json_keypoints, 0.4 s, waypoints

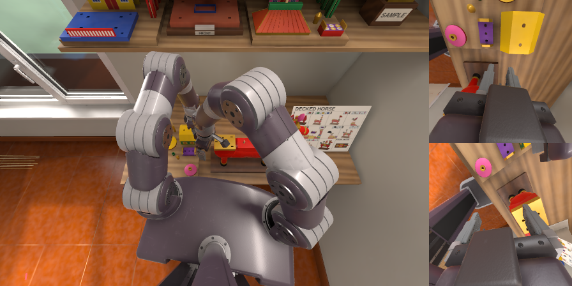R 313 99 291, 0 -1 -100, 98 -19 0, 94. L 448 188 208, 1 0 -100, 100 2 1, 29. Base. Camera 5 12 958, 45 8 -89, 17 -99 0
{"right": {"points": [312.6, 99.6, 411.0, 257.0, 109.7, 290.7, 368.9, 88.0, 291.2]}, "left": {"points": [447.1, 187.7, 328.1, 472.7, 188.6, 208.3, 423.4, 187.4, 207.9]}, "base": [0.0, 0.0, 0.000]}

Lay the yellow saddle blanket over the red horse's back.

{"right": {"points": [336.9, 175.6, 349.5, 280.6, 174.7, 229.2, 394.5, 176.7, 229.8]}, "left": {"points": [477.1, 206.9, 315.7, 488.1, 207.7, 195.8, 467.8, 206.4, 195.6]}}
